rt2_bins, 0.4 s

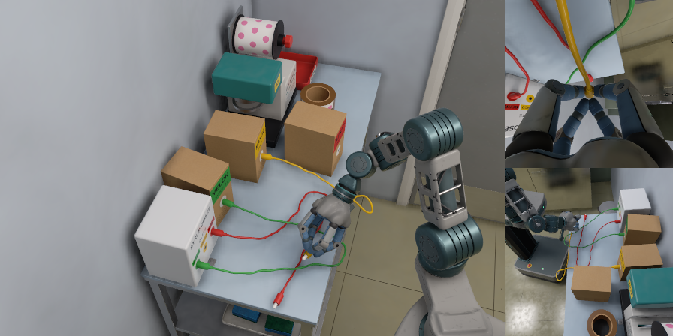R 465 -28 886, 13 73 -67, -61 59 52, 10, tips 0 -20 156, 22 0 157, 0 9 151, -9 0 151. Camera 108 650 2089, 41 -52 -75, -82 -57 -5

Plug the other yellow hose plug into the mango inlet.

0 155 141 148 128 128 74 255 128 138 119 116 128 113 128 116 114 140 128 114
